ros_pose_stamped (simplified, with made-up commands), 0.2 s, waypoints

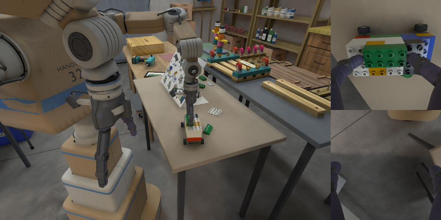R 319 -261 306, 0 0 -100, 0 100 0, 126, tips 0 -74 146, 0 74 147. L 416 172 116, 1 0 -100, -26 96 0, 63, tips 0 39 145, 0 -41 146. Base. Camera 500 -519 604, -23 81 -54, 97 25 -3
right_pose: {position: {x: 0.3195, y: -0.2610, z: 0.3060}, orientation: {x: 0.000, y: -1.000, z: -0.001, w: 0.001}}
right_gripper: {position: 0.1261}
right_thumb: {thumb_x: 0.0000, thumb_y: -0.0744, thumb_z: 0.1461}
right_index: {index_x: 0.0000, index_y: 0.0737, index_z: 0.1467}
left_pose: {position: {x: 0.4162, y: 0.1722, z: 0.1157}, orientation: {x: -0.133, y: 0.991, z: -0.001, w: 0.004}}
left_gripper: {position: 0.0633}
left_thumb: {thumb_x: 0.0000, thumb_y: 0.0392, thumb_z: 0.1453}
left_index: {index_x: 0.0000, index_y: -0.0407, index_z: 0.1461}
base: {forward: 0.0000, left: 0.0000, turn_left: 0.000}

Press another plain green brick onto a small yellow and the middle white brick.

right_pose: {position: {x: 0.3193, y: -0.2610, z: 0.3059}, orientation: {x: 0.000, y: -1.000, z: -0.001, w: 0.001}}
right_index: {index_x: 0.0000, index_y: 0.0736, index_z: 0.1468}
left_pose: {position: {x: 0.4190, y: 0.1774, z: 0.1434}, orientation: {x: -0.142, y: 0.990, z: -0.001, w: 0.003}}
left_gripper: {position: 0.0760}
left_thumb: {thumb_x: 0.0000, thumb_y: 0.0461, thumb_z: 0.1453}
left_index: {index_x: 0.0000, index_y: -0.0469, index_z: 0.1462}
